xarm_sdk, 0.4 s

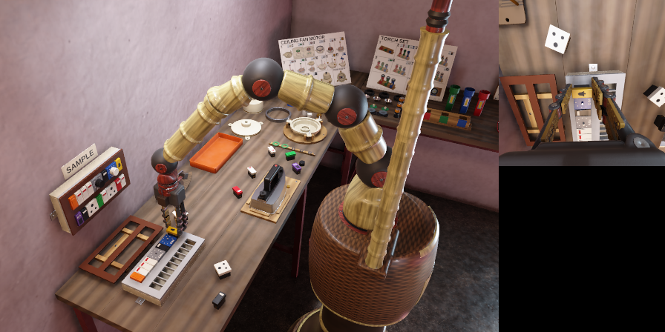R 638 213 82, 0 0 -100, -100 0 0, 43. Base. Camera -47 1026 1122, 35 -72 -61, -90 -44 0
arm.set_servo_cartesian([637.6, 212.7, 81.9, -180.0, 0.0, -90.1])
arm.set_gripper_position(275)
base.move(0.0, 0.0, 0.0)

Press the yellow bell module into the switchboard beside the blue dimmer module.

arm.set_servo_cartesian([637.0, 212.0, 61.5, -179.9, 0.1, -90.1])
arm.set_gripper_position(213)
base.move(-0.1, 0.0, 0.0)
